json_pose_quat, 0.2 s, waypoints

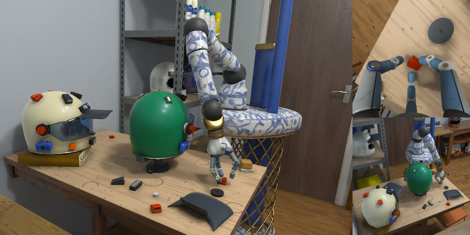R 312 270 33, -17 20 -97, 64 -72 -26, 39, tips 0 -28 147, 24 14 146, -24 14 146. Base. Camera 908 915 429, -49 -84 -21, -87 49 5
{"arm": {"position": [0.312, 0.270, 0.033], "rotation": [0.124, -0.928, -0.350, 0.044], "gripper": 0.039, "thumb": [0.000, -0.028, 0.147], "index": [0.024, 0.014, 0.146], "middle": [-0.024, 0.014, 0.146]}, "base": [0.000, 0.000, 0.000]}

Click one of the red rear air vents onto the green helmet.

{"arm": {"position": [0.310, 0.272, 0.018], "rotation": [0.124, -0.927, -0.351, 0.043], "thumb": [0.000, -0.028, 0.146]}}
